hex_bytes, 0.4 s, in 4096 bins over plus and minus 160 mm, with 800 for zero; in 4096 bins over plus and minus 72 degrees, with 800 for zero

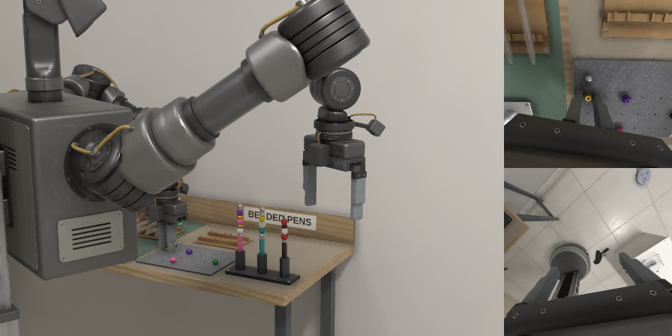R 140 362 1344, 0 100 0, 59 0 -81, 110. L -221 622 1925, 0 100 0, 76 0 -65, 21. Camera 640, 0 21 98, 100 1 0

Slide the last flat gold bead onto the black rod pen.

800800800800800800000801801803800800800E74
